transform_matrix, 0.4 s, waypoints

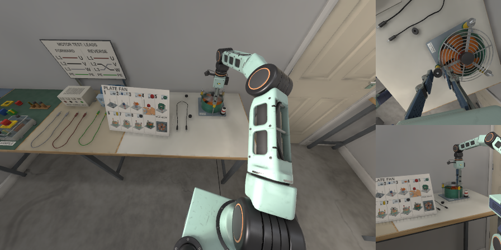R 671 181 153, -1 -1 -100, 100 6 -1, 34. Base. Camera -9 158 710, 59 19 -79, 30 -95 0
matrix: -0.064 0.998 -0.007 0.671 0.998 0.064 -0.008 0.181 -0.008 -0.007 -1.000 0.153; gripper: 0.034
base: 0.000 0.000 0.000

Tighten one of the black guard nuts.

matrix: -0.857 0.516 -0.008 0.672 0.516 0.857 0.001 0.181 0.008 -0.003 -1.000 0.152
